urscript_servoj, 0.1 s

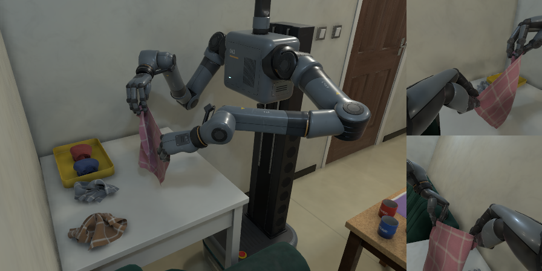R joints 28 13 -20 122 37 -76 9, 561 19 1100, 18 41 -89, 69 59 41, 0, tips 8 47 121, 23 41 121, 6 56 129, -13 47 121. L joints 12 73 -23 125 77 -31 39, 544 170 1008, 0 -65 -76, -97 18 -16, 0, tips 16 -41 124, 24 -51 125, 6 -48 125, -13 -48 121. Torso joints 688. Base. Camera 861 925 1477, -46 -76 -46, -86 51 0
servoj([0.4863, 0.2284, -0.3491, 2.1212, 0.6390, -1.3207, 0.1591]) # right
rq_move(255) # right
set_thumb([0.008, 0.047, 0.121]) # right
set_index([0.023, 0.041, 0.121]) # right
set_middle([0.006, 0.056, 0.129]) # right
set_ring([-0.013, 0.047, 0.121]) # right
servoj([0.2058, 1.2819, -0.4057, 2.1743, 1.3418, -0.5391, 0.6884]) # left
rq_move(255) # left
set_thumb([0.016, -0.041, 0.124]) # left
set_index([0.024, -0.051, 0.125]) # left
set_middle([0.006, -0.048, 0.125]) # left
set_ring([-0.013, -0.048, 0.121]) # left
set_torso([0.688])
set_base([0.000, 0.000, 0.0000])

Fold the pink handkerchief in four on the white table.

servoj([0.4776, 0.2206, -0.4548, 2.1250, 0.4418, -1.3060, 0.3519]) # right
set_thumb([0.021, 0.077, 0.104]) # right
set_index([0.022, 0.026, 0.113]) # right
set_middle([0.006, 0.036, 0.117]) # right
set_ring([-0.012, 0.049, 0.121]) # right
servoj([0.1698, 1.3526, -0.3651, 2.2132, 1.1898, -0.5533, 0.7757]) # left
rq_move(254) # left
set_thumb([0.023, -0.079, 0.102]) # left
set_index([0.022, -0.026, 0.112]) # left
set_middle([0.006, -0.036, 0.118]) # left
set_base([0.000, 0.000, 0.0005])
